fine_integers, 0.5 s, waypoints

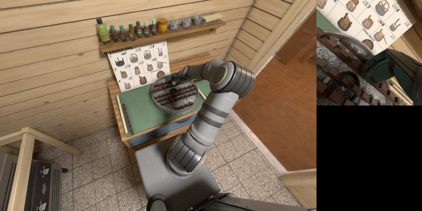R 513 -191 109, 3 1 -100, 100 -3 3, 8, tips 12 28 104, 19 48 106, 5 49 105. Base. Head -22 56. Camera 5 131 721, 51 -21 -83, -37 -93 0
51320,-19135,10905,22464,21753,515,800,1238,2803,10415,1919,4848,10552,515,4879,10478,0,0,0,-3832,9829

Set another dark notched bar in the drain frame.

51561,-20474,10514,21896,21968,905,0,1469,4342,9847,1862,4069,10217,444,4197,10104,-3,9,-1,-3830,9829
